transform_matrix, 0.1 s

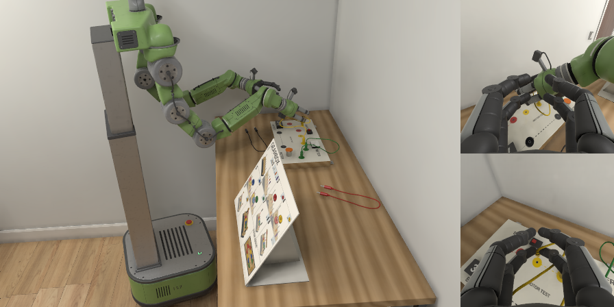R 692 -131 134, 80 18 -57, 24 -97 3, 2, tips 18 -9 147, 18 9 147, -18 10 146, -18 -10 147. L 581 -66 233, 59 -80 -9, -81 -59 0, 22, tips 19 19 146, 18 -19 146, -18 -19 147, -18 19 147. Base. Camera -102 -1689 980, 23 83 -51, 95 -30 -5
right matrix: 0.551 0.240 0.799 0.692 0.163 -0.970 0.179 -0.131 0.819 0.032 -0.574 0.134; gripper: 0.002; thumb: 0.018 -0.009 0.147; index: 0.018 0.009 0.147; middle: -0.018 0.010 0.146; ring: -0.018 -0.010 0.147
left matrix: 0.053 -0.808 0.587 0.581 -0.072 -0.589 -0.805 -0.066 0.996 0.000 -0.089 0.233; gripper: 0.022; thumb: 0.019 0.019 0.146; index: 0.018 -0.019 0.146; middle: -0.018 -0.019 0.147; ring: -0.018 0.019 0.147
base: 0.000 0.000 0.000

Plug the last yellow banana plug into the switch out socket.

right matrix: 0.599 0.243 0.763 0.690 0.207 -0.967 0.146 -0.131 0.774 0.071 -0.630 0.114; middle: -0.018 0.007 0.146; ring: -0.018 -0.006 0.146
left thumb: 0.018 0.019 0.146; middle: -0.018 -0.018 0.146
